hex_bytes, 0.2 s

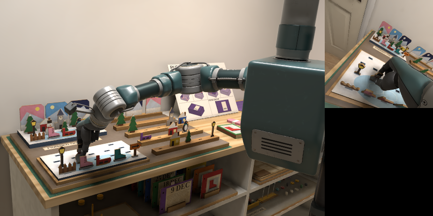R -224 413 919, -13 99 -4, -54 -4 84, 0, tips 15 40 124, 16 54 125, 7 45 62, -10 43 56, -22 42 51. Base. Camera 1280, 2 27 96, 100 -6 0

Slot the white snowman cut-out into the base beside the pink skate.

8027F28357D38067F9FFF800800800800800800800800800800800800800800800800800800
